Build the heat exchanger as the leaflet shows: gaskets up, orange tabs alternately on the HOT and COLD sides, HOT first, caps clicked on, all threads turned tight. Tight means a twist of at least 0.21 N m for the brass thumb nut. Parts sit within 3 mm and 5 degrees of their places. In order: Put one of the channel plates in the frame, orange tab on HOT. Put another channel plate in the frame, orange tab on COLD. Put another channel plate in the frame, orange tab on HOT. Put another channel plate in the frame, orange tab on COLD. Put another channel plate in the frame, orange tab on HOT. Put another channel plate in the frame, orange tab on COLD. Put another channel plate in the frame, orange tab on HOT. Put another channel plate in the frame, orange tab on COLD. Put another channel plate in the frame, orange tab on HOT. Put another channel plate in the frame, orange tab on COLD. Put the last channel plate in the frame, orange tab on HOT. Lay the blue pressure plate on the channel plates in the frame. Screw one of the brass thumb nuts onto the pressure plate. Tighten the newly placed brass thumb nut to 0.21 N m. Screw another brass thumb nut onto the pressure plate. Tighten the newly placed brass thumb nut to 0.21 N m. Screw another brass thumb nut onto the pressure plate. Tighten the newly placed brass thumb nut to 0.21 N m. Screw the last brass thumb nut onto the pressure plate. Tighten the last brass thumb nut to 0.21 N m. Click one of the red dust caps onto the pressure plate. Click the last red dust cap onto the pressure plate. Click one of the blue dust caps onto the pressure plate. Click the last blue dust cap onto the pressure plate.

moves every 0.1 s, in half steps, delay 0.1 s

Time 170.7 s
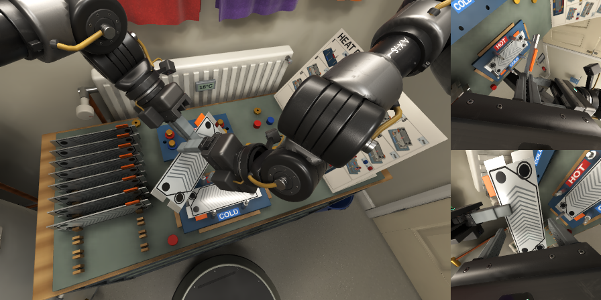C561 R497605299437571532563571468088e578534325 L498603311563571469563429468003e431537274

R488510505
hold
hold
R501500498500500500478
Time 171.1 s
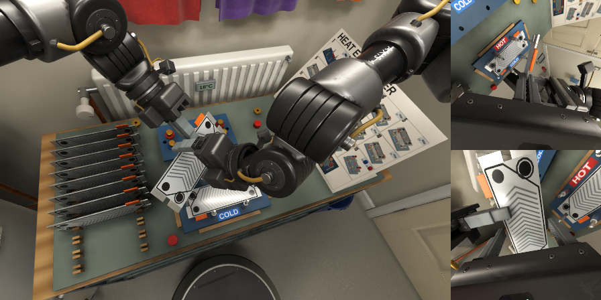C561 R495607301437571532563571469088e578538325 L498603311563571468563429468003e431537274

hold
hold
hold
hold
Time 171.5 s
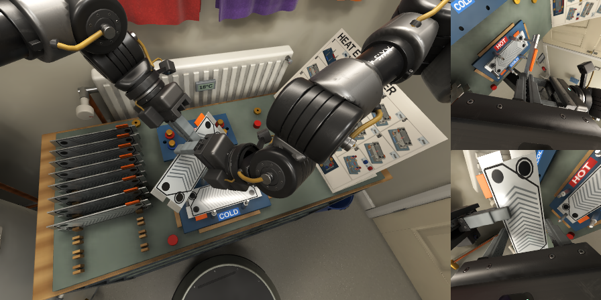C561 R495607301437571532563571469076e578538325 L498603311563571468563429468003e431537274

hold
L501500498500500500519
hold
hold
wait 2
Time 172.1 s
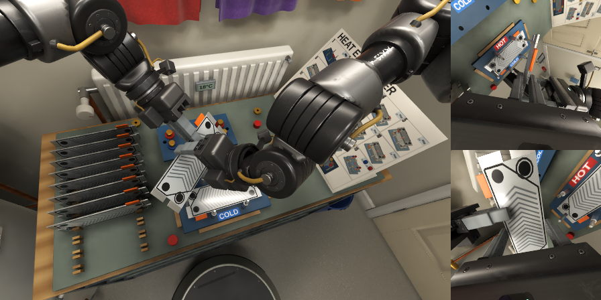C561 R495607300437571532563571469075e578538325 L498603311563571468563429468020e431537274

hold
R504504497500502500500 L495494502
R522524491496506496500 L467474508502502501500
R542546483489512490500 L438458511504506504500
R543546486485518486500 L422474494512514511500e479440485
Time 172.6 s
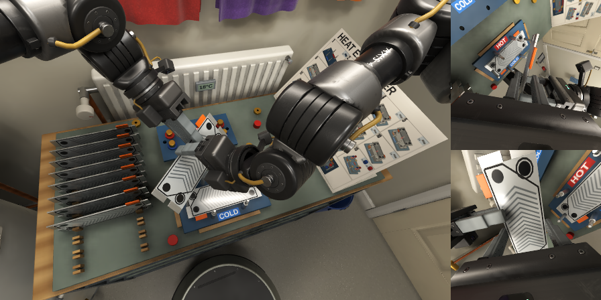C561 R497609300438571532563570467075e578539325 L496602311563571468563429468022e430535274

R530534493480524483500 L425510471517522515500
R521522499479528480500 L428536452520526519500
R519520498480528478500 L429542450521526520500
R519518498480528478500 L429544450521526520500
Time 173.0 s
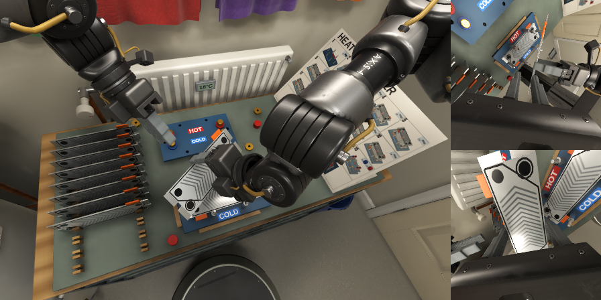C561 R504616298450581530564558449075e572537324 L482601308553579469564439454022e425527270

R521518499479526480500 L432542452521526520500
R521518499479528480500 L433542450521528520500
R521518497479528480500 L434540453521528520500e462484465
R520518497477528479500e483482494 L432542452521528520500
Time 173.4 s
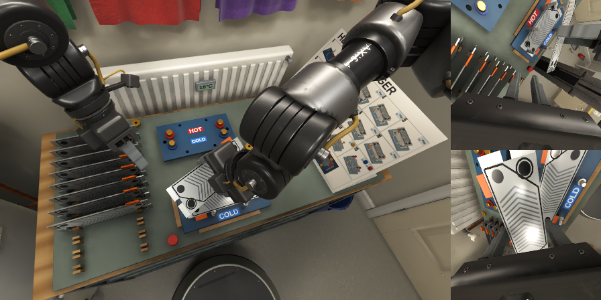C561 R507620298467591526559541431075e567533322 L468610298537589473561455434022e416525264

R520518497477526479500e488472494 L430542453521526520500
R517516497478526482500e491480495 L431540454521526520500
R518518496478526482500e495500497 L432542452521526520500
R518514496479528480500 L433538455521528520500
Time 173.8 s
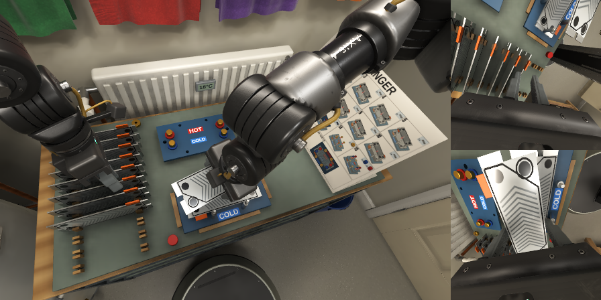C561 R511624297484597516549522416075e564530321 L455618289521596482552473419022e408524257

R520520497479526480500 L435540456521526520500
R516538495483522485500 L435540456521526520500
R513552497488516489500 L439536458520524519500
R508542497 L458524472514518512500
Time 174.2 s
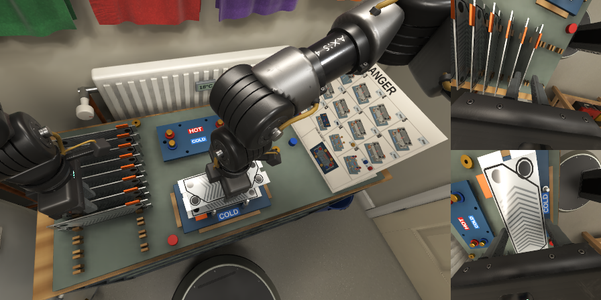C561 R514628297497600503535504406075e564533321 L442626281506600494539492408022e400525248

R502518501 L481510488506508505500
R500502500500500500500
hold
R502500501
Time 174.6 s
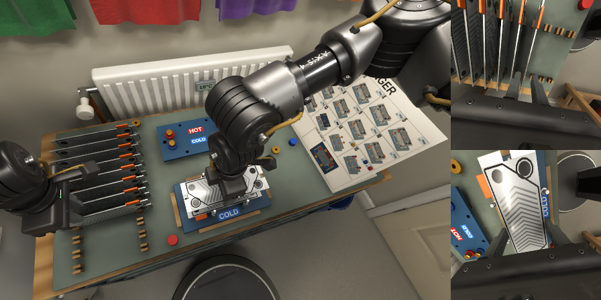C561 R515634296500600500532500405075e563538321 L436629277500600500532500405022e397527244

R500508500 L500512500
R500522500 L498536499
R500544500 L499554497
R500566500 L501560498
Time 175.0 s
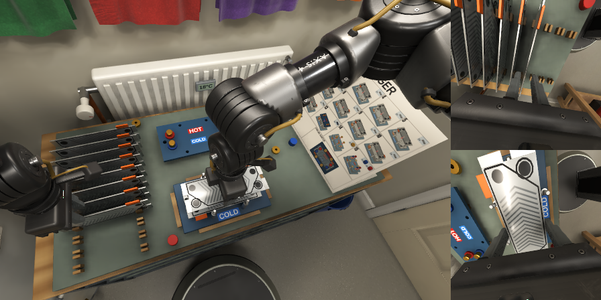C561 R515636296500600500532500405075e563539321 L436632277500600500532500405022e397529245

R500576500 L500552500e498548504
R500566500e496534496 L500536500e498542499
R500544500e498532495 L500520500e495528497
Re499516497
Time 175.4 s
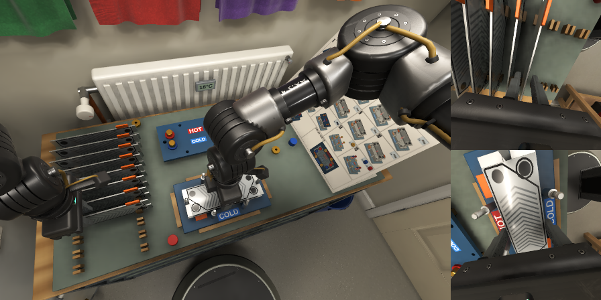C561 R515649297500600500532500405075e562548320 L436642277500600500532500405022e397537245

R501504498
hold
R502500501500500500513 L500500500500500500478
hold
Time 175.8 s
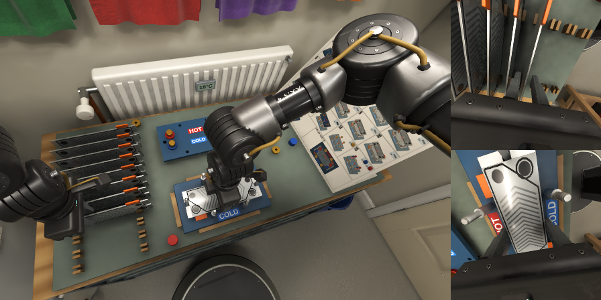C561 R515651296500600500532500405075e562551319 L436643277500600500532500405022e397539245

hold
hold
hold
hold
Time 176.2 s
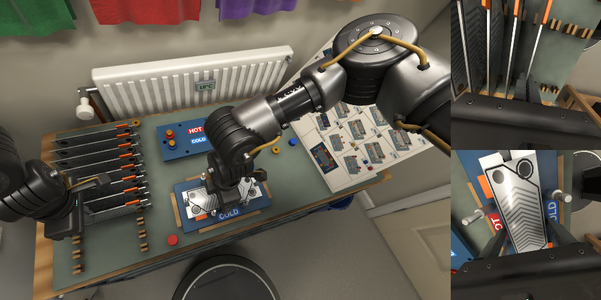C561 R515651297500600500532500405088e562551319 L436643277500600500532500405003e397539245

R500476500 L500480500
R500432500 L500448500
R500394500499502502500 L503422499494500499500
R499378497497506501500 L504416496483500494500
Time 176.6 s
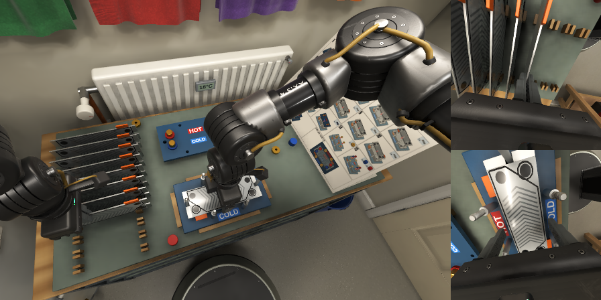C561 R515646297500600500532500405088e562547320 L436639277500600500532500405003e396536244

R499394497492516503500 L505426491471500490500
R497426501488526505500 L504436493465500489500
R497458501486534506500 L510448494464496486500
R496470503485538508500 L520452497465490485500e524474528
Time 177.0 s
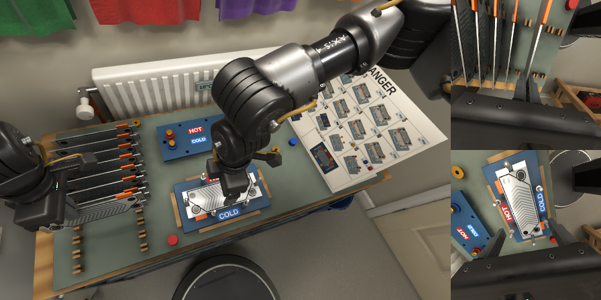C561 R515626296497600497523497403088e567533322 L436625276505599485531484406003e398527246

R496474500485540508500 L532458498472482484500
R494474499484538510500 L543468504481474484500
R494476499485538508500 L551480506488468485500
R496476500487538509500 L554486509491466487500
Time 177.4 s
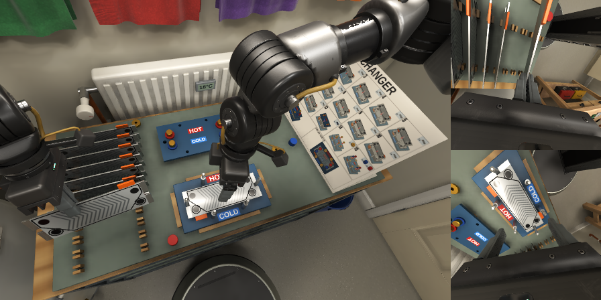C561 R514621297490599488498488401088e575533325 L442616276518593467538463415003e402524250

R495474502487538509500 L554488509491466487500
R495474502486538511500 L554488512492464485500
R495474502484538510500 L557488511492464485500
R495474502485538508500 L557486511492464485500
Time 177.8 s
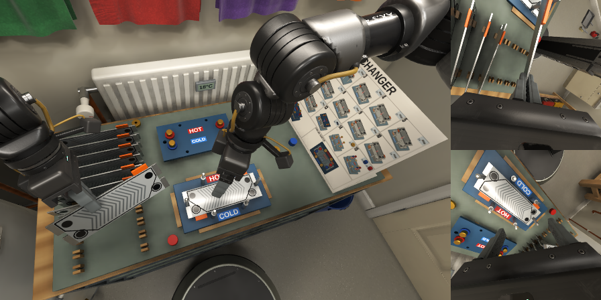C561 R513616297480596483474478406088e583534326 L452614277534588468553454428003e401528249

R493472501485538508500 L557486511493466487500
R495472502487538509500 L554488512493466487500
R495474502487538509500e539502502 L554488512492466485500e489524486
R494474504485538508500 L555486515492464485500
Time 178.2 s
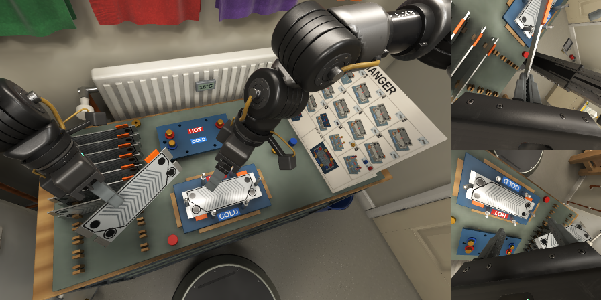C561 R511610297469593480452467419088e591536327 L463612279548584473563446445003e399533247

R494472504484538510500 L554486514492464485500
R494472504486538511500 L554486514494464486500
R496474504487538509500 L552486513494466486500
R494474504485536508500 L554486514494466486500
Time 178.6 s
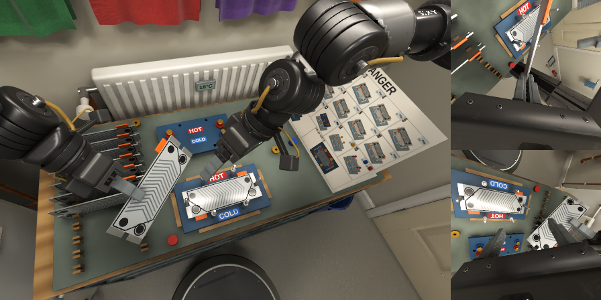C561 R510605298458589480436456437088e598537327 L474609282561577482569437464003e396539244

R494474504485536508500 L554486514491466487500
R495474506486538511500 L554486514491464487500
R495474506487538509500 L551486515492464485500
R496472504487538509500 L551488515494466486500
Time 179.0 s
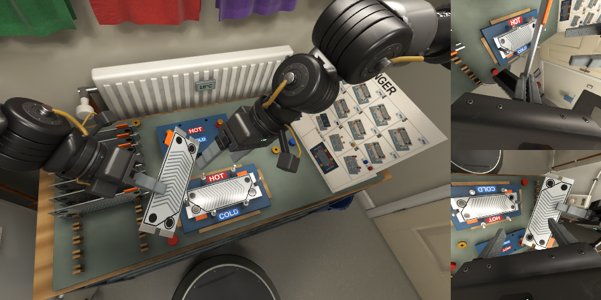C561 R509600299449584484426447460088e604538327 L484607285571571493569429484003e395546242

R486486502487536509500 L551486515494466486500e498528490
R469512500487532507500 L551486515494466486500e502524496
R467526499491522504500 L539490511493472487500
R478518500 L521494506495484493500
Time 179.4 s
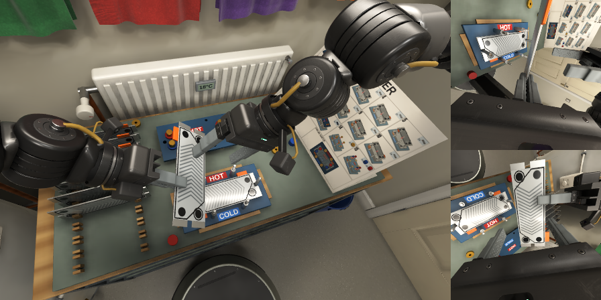C561 R506598300441580490422440483088e606541327 L494604288577564507564423503003e395551240

L505498503499494497500
hold
hold
R501500498
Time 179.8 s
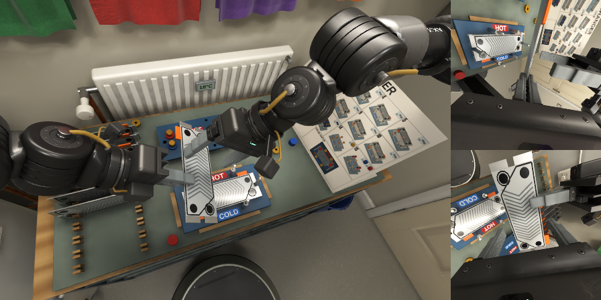C561 R503600300440579491422439488088e603543327 L497604289578561512561421510003e395553240

hold
hold
L498500499
hold
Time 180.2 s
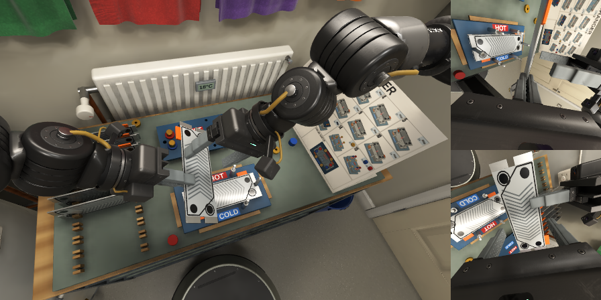C561 R503600300440579491422439488088e603543327 L497604289578561512561421509003e395553240

hold
hold
hold
R486518497499500502500
R471536494e476526499
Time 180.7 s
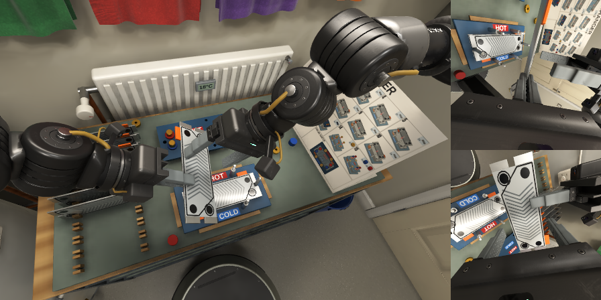C561 R503600300439579491422439488088e603543327 L497604289578562512561421509003e395553240

R470542494
R477528497
R489514499
hold
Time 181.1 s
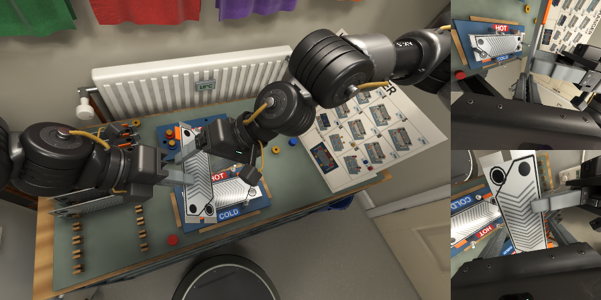C561 R498607299439579491422438488088e599548327 L497604289578561512561421509003e395553240

R501500498
R501498498500502500478
hold
hold
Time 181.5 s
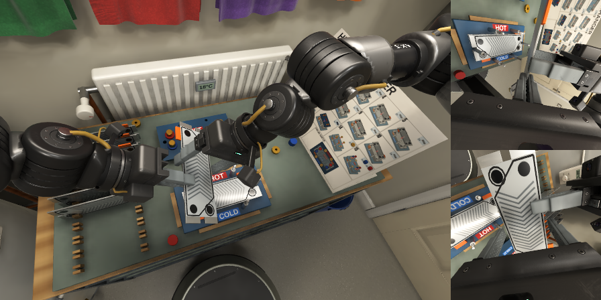C561 R498607299439579491422438489085e598549326 L497604288578562512561421509003e395553240

R500500500
L500500500500500500519
hold
hold
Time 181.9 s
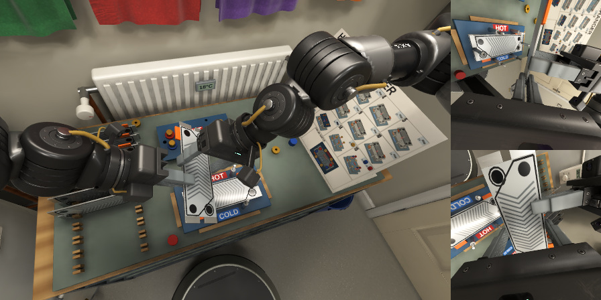C561 R498607299439579491422438489075e598548327 L497604289578562512561421509013e395553240

hold
R504502500500498500500 L496496498
R524520501503490499500 L470478494502502501500
R546538503506482496500 L440462490503506504500
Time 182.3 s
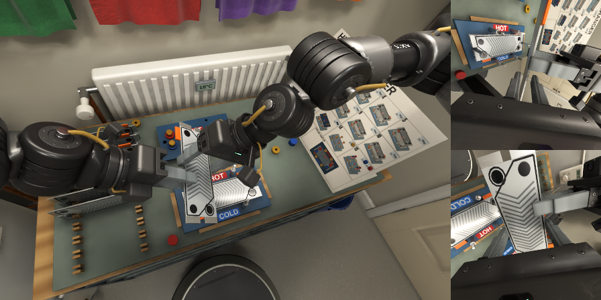C561 R499608299439579491422438488075e598549327 L496603288578562512561421509022e395553240

R542536501510472494500 L435472492506514510500
R524522497513466493500 L449496494508522515500
R509514496515464492500 L463518497511528519500
R507514495516462490500 L467524499511530519500
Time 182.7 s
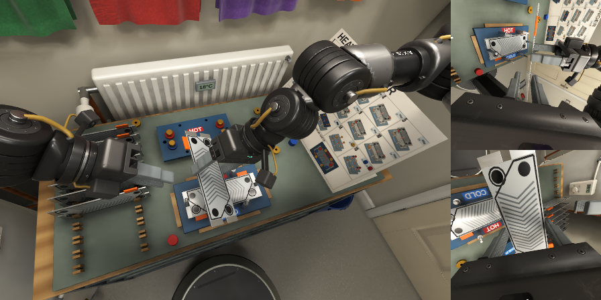C561 R505614299444582485424443469075e603551326 L485600287574566507567425499022e391546235

R509512496514462489500 L469526500511530519500
R511510496513462491500 L470526498511530519500
R511510496513464491500 L471526499511530519500
R509512496515464492500 L471526499512530522500
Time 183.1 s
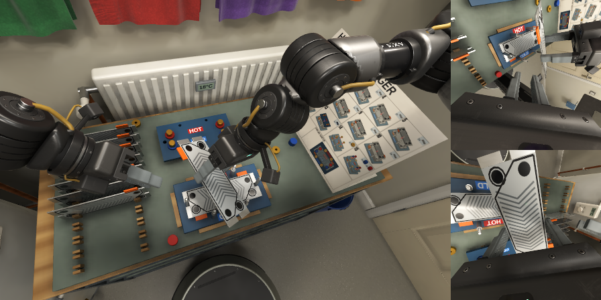C561 R507616298454587480432452445075e598547327 L479605287566575498573435480022e393543239

R509512496515464492500 L470526501512528522500
R509512496515462492500 L469526500512528520500
R511512496514462489500e464474500 L467526499511528519500e517478520
R508510497514462489500e462472499 L467524499511530519500e518476522
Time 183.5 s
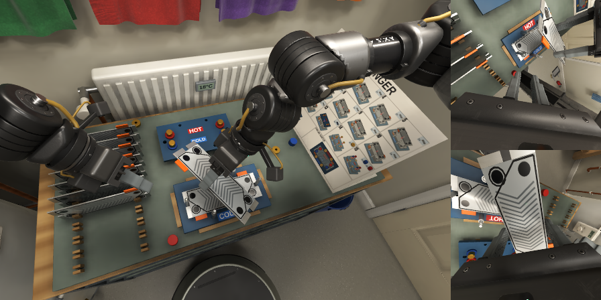C561 R509619297465591479446462425075e592544327 L473610287555583492575447460022e396539244

R511512496513462491500e463476497 L468524502511528519500e516474522
R510512498515462492500 L468524502512528520500e515482519
R510512498515464492500 L470524503512528520500
R508510497515464492500 L470524503512530520500
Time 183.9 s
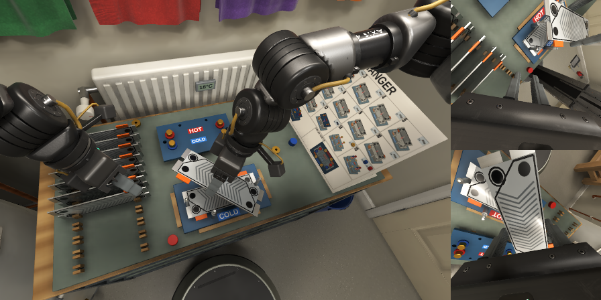C561 R511621297476595481465473410075e585540326 L467615287542590490571460442022e399535248

R510512498515462492500 L468526502511528519500
R510510498513462491500 L468524502511528519500
R509510500514462489500 L468524502511528519500
R509510500516464490500 L467524503512530522500
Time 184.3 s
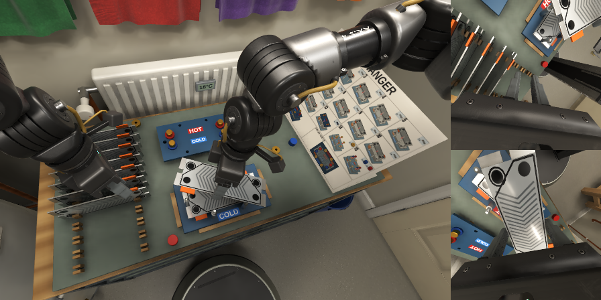C561 R512624296486598485488483402075e578537325 L460620288529595490563474427022e402533251

R509510500515464492500 L467522503512530522500
R510510498515462492500 L469522504512530520500
R510512498513462491500 L469522504511528519500
R507514499513464491500 L469524504511528519500
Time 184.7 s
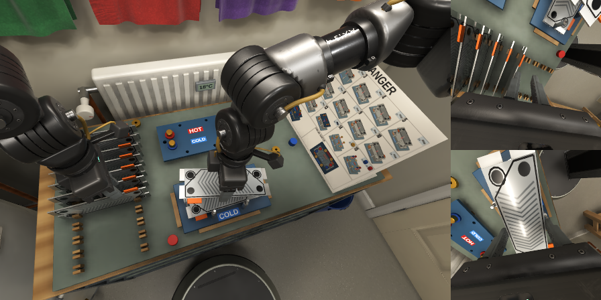C561 R514626296494600493512494401075e571534323 L454624289514599494549487414022e404532254

R506532501513470493500 L467522503511528519500
R504548500510478494500 L470522503512526517500e508496506
R504542500506486496500 L480514503507518513500
L493504501504508506500
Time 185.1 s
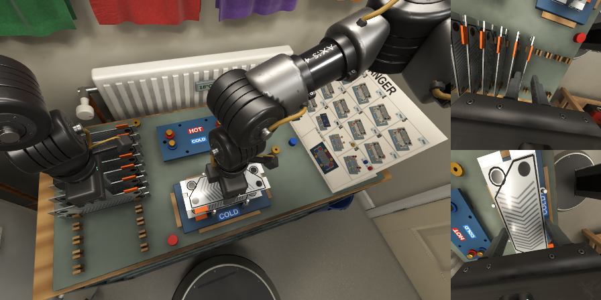C561 R515633296500600500531500405075e564536321 L448629289501600499534499406022e405532255

L500498500
R501498498
hold
R500506500 L501514498
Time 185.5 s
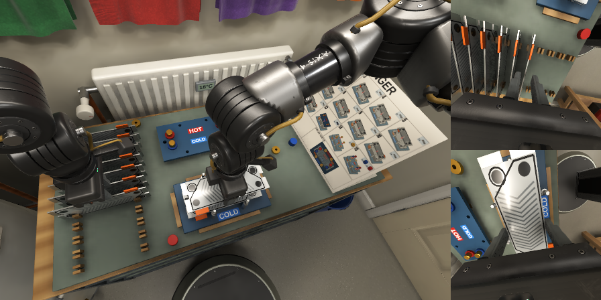C561 R515634296500600500532500405075e563537321 L448629290500600500532500405022e406531256

R500520500 L501538498
R502542501 L501556498
R500564500 L502560501
R500572500 L502550501
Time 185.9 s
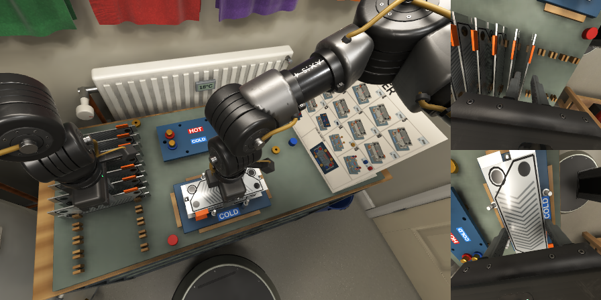C561 R515639296500600500532500405075e563540321 L448636289500600500532500405022e406536256

R501562498 L501536498
R500540500 L501520498
R501518498 L501510498
L500502500
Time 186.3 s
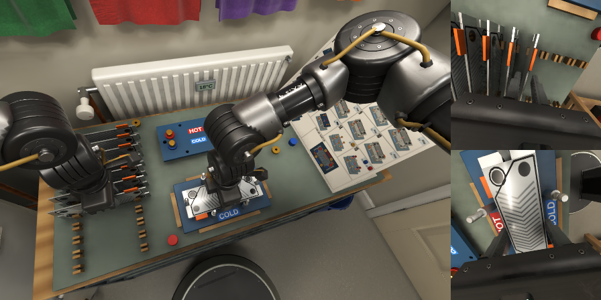C561 R515650296500600500532500405075e562550320 L448643289500600500532500405022e407541257

hold
R500500500500500500513 L500500500500500500478
hold
hold
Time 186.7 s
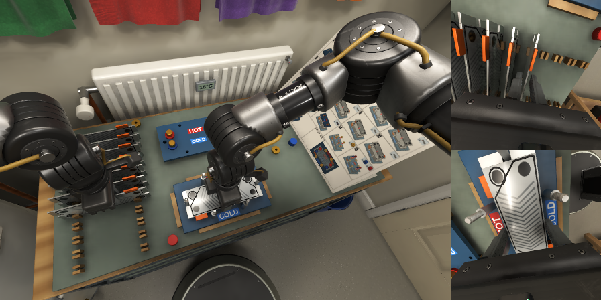C561 R515650296500600500532500405078e562550320 L448643289500600500532500405010e407542257

L500498500
R500476500 L500478500
R500434500 L500444500
R500396500501500503500e508418511 L501420498493500496500
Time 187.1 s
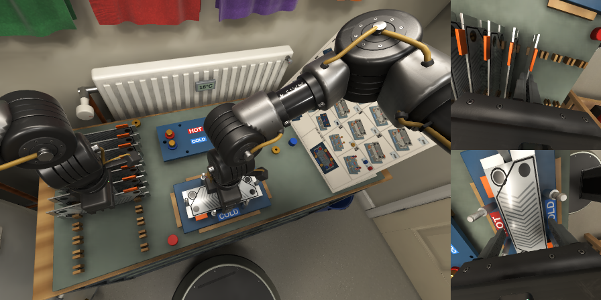C561 R515648297500600500532500405088e562549320 L448641290500600500532500405003e407541257

R501382498503496504500 L504416493479500492500e505440503
R498396499508488506500 L505426489468500488500e520450514
R493420501516480513500 L506434492463500488500e528452523
R490444502520474517500 L514442498464496486500e538456531
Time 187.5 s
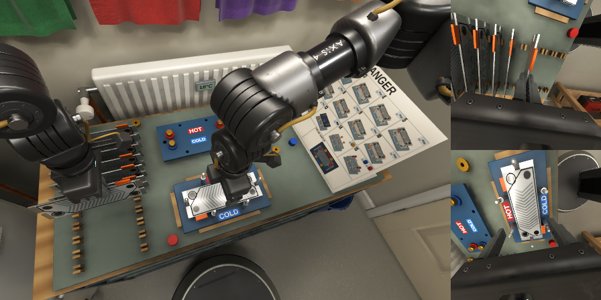C561 R515627296496600504536505407088e564533321 L448626288505599486532485406003e407531257

R488456501521474520500 L529450506465490485500e548458538
R488460501521472520500 L546456515470480485500e551464537
R487460498521472520500 L563464525476472486500e547484535
R489460499521472520500 L571472532482468486500
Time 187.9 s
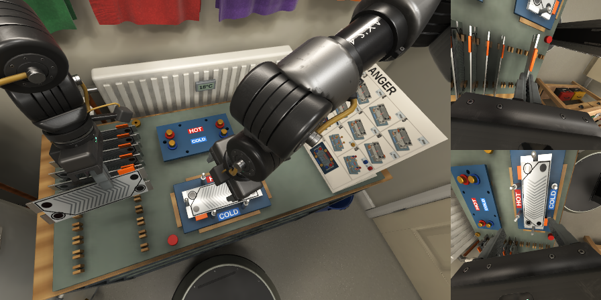C561 R512618297481597517551524417088e566525321 L454616290517592466537462415003e416523263

R487458498521474520500 L576476536485466486500
R487460498521474520500 L576480536485466486500
R486460497523474521500 L578478537485466486500
R487458498524472519500 L576478536486466488500
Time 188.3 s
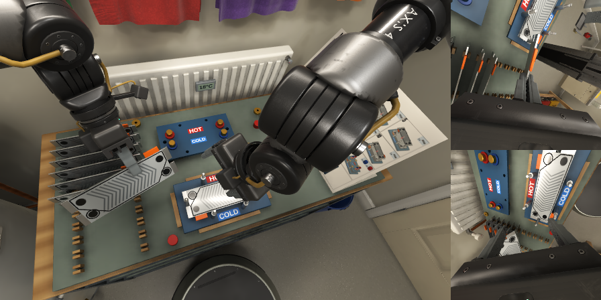C561 R510610296465590526560543432088e568520321 L469612297534586462550449430003e422525269

R487458498522472518500 L576476536486464488500
R488458496521472520500 L576478536487464487500
R488458496521474520500 L576478536485466486500
R479470501521474520500 L577478539485466486500
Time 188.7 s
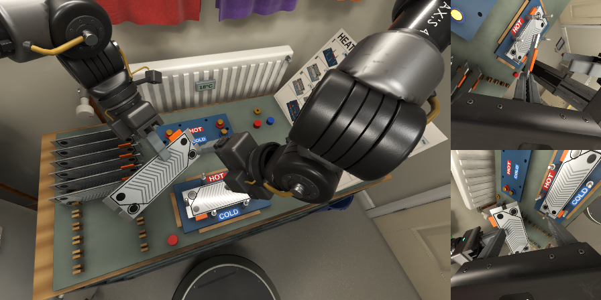C561 R508602296449580531564560452088e571518321 L484607304550579464560439449003e427531272

R461496510519478516500 L578476540485466486500
R461514514512484511500 L560480533488472489500
R475512510 L533490519
L509496505499494497500
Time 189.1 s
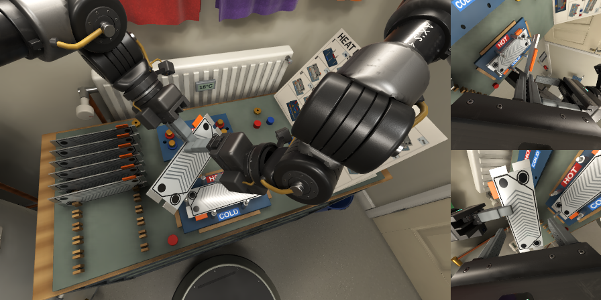C561 R501601298437571531564570468088e576527324 L497603310562571468564430468003e431537274

Le493498496
hold
hold
R487518509499500502500
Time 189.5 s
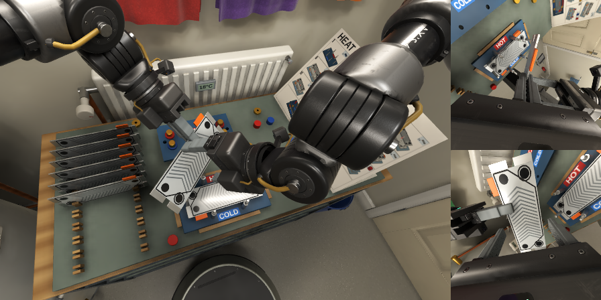C561 R501601297437571531564570468088e577529325 L498603310563571469563429469003e430537274

R470532516501500503500 L501500503
R467534517502500501500
R475522510
R489510504
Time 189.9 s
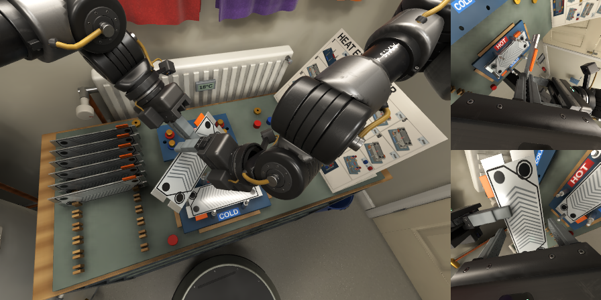C561 R496606300437571532563571469088e578537325 L498603311563571469563429469003e430537274

hold
hold
R500498500500500500478
hold
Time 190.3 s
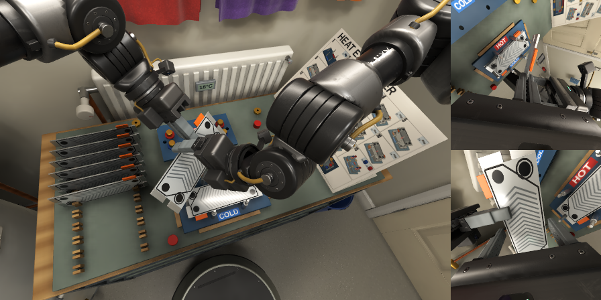C561 R495607300437570532563571469088e578539325 L498603310563571469563429468003e430537274

hold
hold
L501500498500500500519
hold
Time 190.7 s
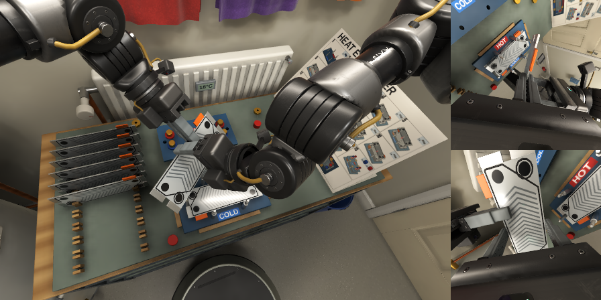C561 R495607300437571532563571469075e578539325 L498603310563571469563429468003e430537274

hold
R500500500
L500500500
hold
